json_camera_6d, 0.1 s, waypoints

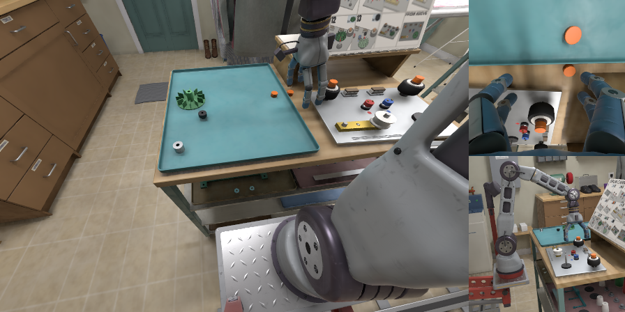R 213 -204 483, 20 55 81, -16 -80 58, 108, tips 19 -62 147, 18 62 147, -18 62 147, -18 -62 147. Base. Camera 317, 0 -58 -81
{"arm": {"position": [0.213, -0.204, 0.483], "rotation": [-0.967, 0.243, 0.073, -0.157, -0.799, 0.581], "gripper": 0.108, "thumb": [0.019, -0.062, 0.147], "index": [0.018, 0.062, 0.147], "middle": [-0.018, 0.062, 0.147], "ring": [-0.018, -0.062, 0.147]}, "base": [0.000, 0.000, 0.000]}

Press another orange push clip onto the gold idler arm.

{"arm": {"position": [0.213, -0.199, 0.494], "rotation": [-0.967, 0.245, 0.067, -0.163, -0.800, 0.577], "gripper": 0.108, "thumb": [0.019, -0.063, 0.147], "index": [0.018, 0.062, 0.147], "middle": [-0.018, 0.062, 0.147], "ring": [-0.018, -0.062, 0.147]}, "base": [0.000, 0.000, -0.001]}
